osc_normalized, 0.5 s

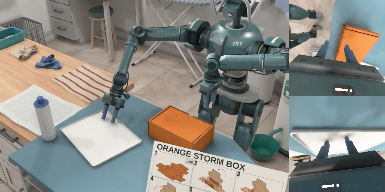R 643 -348 20, 57 6 -82, -11 99 0, 50. L 422 98 183, 1 0 -100, 100 -3 1, 50. Base. Camera 1574 720 1086, -63 -55 -55, -64 77 -4

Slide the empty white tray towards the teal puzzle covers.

[0.264, 0.398, -0.001, 0.019, -0.120, -0.030, 0.09, 0.000, 0.000, 0.000, 0.000, 0.000, 0.000, 0.09, 0.000, 0.000, 0.000]
